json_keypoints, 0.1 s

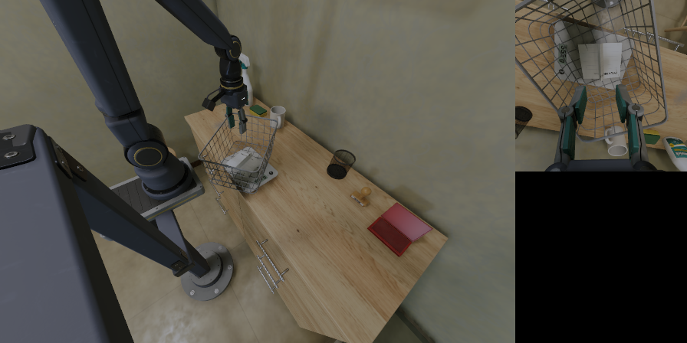R 377 52 225, 1 0 -100, -31 95 0, 40. Camera 153 -397 582, 36 52 -77, 82 -57 0
{"arm": {"points": [376.0, 51.4, 345.3, 386.2, 23.5, 225.3, 367.5, 80.1, 225.4]}}

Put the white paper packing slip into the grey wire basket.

{"arm": {"points": [354.5, 47.3, 379.3, 370.2, 0.4, 259.2, 339.0, 95.0, 259.5]}}
